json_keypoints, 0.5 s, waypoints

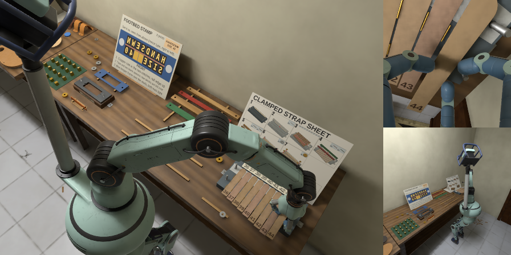R 294 -535 878, 0 -3 -100, 0 -100 3, 31, tips 0 -25 133, 19 12 132, -19 12 132. Base. Camera -245 -525 1954, 48 39 -79, 63 -77 0
{"arm": {"points": [294.2, -531.8, 997.8, 294.5, -509.5, 877.2, 294.4, -560.5, 878.5], "thumb": [0.0, -25.3, 132.7], "index": [19.0, 12.1, 131.5], "middle": [-19.0, 12.2, 131.6]}, "base": [0.0, 0.0, 0.000]}

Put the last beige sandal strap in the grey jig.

{"arm": {"points": [294.7, -532.7, 973.2, 295.2, -517.8, 852.8, 294.8, -554.2, 853.8], "thumb": [0.0, -22.3, 130.7], "index": [17.7, 10.1, 130.3], "middle": [-18.3, 9.9, 130.1]}, "base": [0.0, 0.1, 0.000]}
